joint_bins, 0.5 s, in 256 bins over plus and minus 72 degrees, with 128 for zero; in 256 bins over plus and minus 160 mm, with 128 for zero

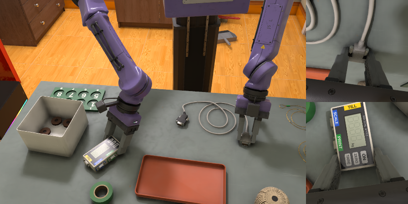R joints 104 40 48 81 53 71 80, 635 -358 22, 33 -38 -87, -75 -66 0, 60. L joints 120 -12 15 82 -31 -12 31, 636 47 19, 47 -16 -87, 33 94 0, 32. Torso joints 729. Camera 1180 -227 718, -72 -1 -70, 4 100 -5

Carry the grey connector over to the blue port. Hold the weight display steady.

137 148 123 155 120 108 109 134 139 132 145 134 124 117 123 61 128
